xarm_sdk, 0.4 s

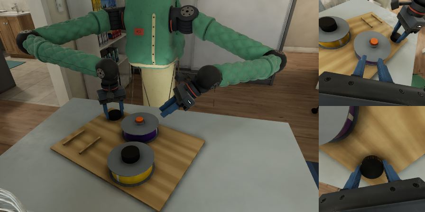R 702 18 28, 0 0 -100, 62 -78 0, 55. L 747 252 102, 27 -74 -62, -94 -34 0, 30. Camera 1398 407 534, -83 -22 -52, -24 97 -2
right.set_servo_cartesian([701.9, 18.3, 28.4, 180.0, -0.1, 38.6])
right.set_gripper_position(424)
left.set_servo_cartesian([747.1, 252.4, 102.5, -180.0, -51.9, -70.0])
left.set_gripper_position(232)

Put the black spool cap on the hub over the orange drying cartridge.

right.set_servo_cartesian([705.1, 24.3, 38.9, 179.8, -0.1, 39.6])
right.set_gripper_position(350)
left.set_servo_cartesian([747.2, 252.1, 102.4, -180.0, -51.9, -70.0])
